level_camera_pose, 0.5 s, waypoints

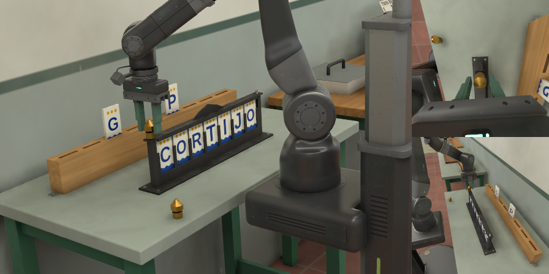R -175 505 1618, 0 100 0, -82 0 58, 40. Base. Camera 671, -2 32 95, 100 7 0
R456626654500600500418500558040 B500500500

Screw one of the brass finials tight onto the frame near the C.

R456626654500600500412500453040
